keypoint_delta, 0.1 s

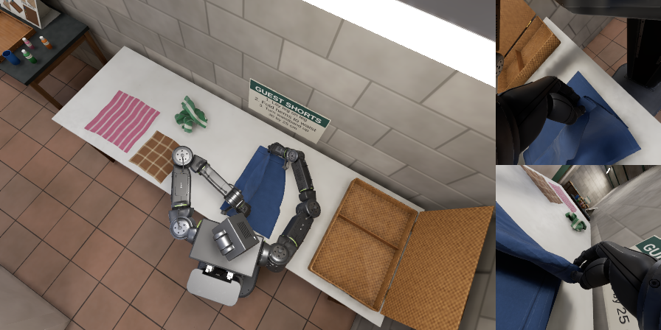R 183 1476 620, -15 96 25, -82 -26 51, 0, tips 15 39 102, 21 51 106, 3 52 105, -11 45 103, -23 46 92. L -3 1407 249, -25 96 15, -81 -29 51, 0, tips 15 -39 101, 16 -52 106, 3 -47 105, -10 -44 103, -24 -45 92. Base. Camera 1583, 3 94 34, 100 -3 0

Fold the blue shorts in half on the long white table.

R484500508495499503503501499t502523486i496481492m501489495r500500500l500500500 L500500500t503478487i501522491m500507497r500500500l500500500 B497487500
